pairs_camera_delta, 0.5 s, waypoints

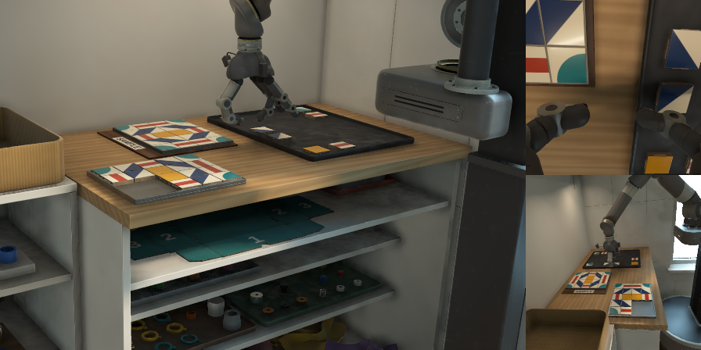R -35 -133 1869, -2 95 31, 81 -17 57, 49, tips 0 -37 158, 30 124 157, 0 35 160, -30 123 158. Base. Camera 498, 4 -95 -30

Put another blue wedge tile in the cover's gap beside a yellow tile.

position x=+32 y=-8 z=+104 rotation rx=-0.6 ry=-0.1 rz=+1.9 grip=+1 thumb thumb_x=+0 thumb_y=-1 thumb_z=+1 index index_x=+0 index_y=+0 index_z=+0 middle middle_x=+0 middle_y=+0 middle_z=+1 ring ring_x=+0 ring_y=+1 ring_z=-1
